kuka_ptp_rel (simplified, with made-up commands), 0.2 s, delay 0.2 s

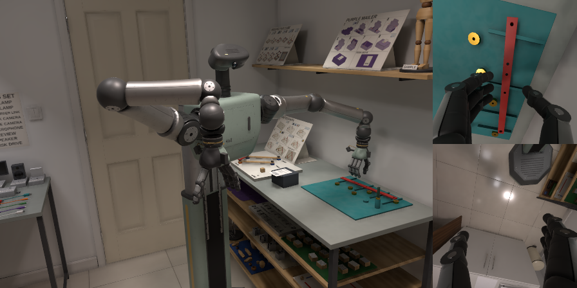R joints 163 61 -142 130 -85 32 55, 379 -346 374, 0 -1 -100, 0 100 -1, 126, tips 0 -75 145, 23 74 147, 0 74 147, -23 74 147. L joints 51 89 -76 55 -71 15 -46, 286 771 90, -1 -4 -100, 24 97 -4, 50, tips 0 41 145, 23 -28 147, 0 -27 147, -23 -28 147. Torso joints 793. Base. Camera 1135 -980 800, -73 63 -27, 66 75 -5

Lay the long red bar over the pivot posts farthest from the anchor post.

L: PTP_REL {A1 -1.09, A2 1.26, A3 -0.91, A4 1.04, A5 1.61, A6 1.32, A7 0.34}
L: GRIP(37.8)
L: SET_thumb({thumb_x 0.0, thumb_y 0.4, thumb_z -0.9})
L: SET_index({index_x 0.0, index_y 3.1, index_z -0.5})
L: SET_middle({middle_x 0.0, middle_y 3.4, middle_z -0.5})
L: SET_ring({ring_x 0.0, ring_y 3.0, ring_z -0.5})
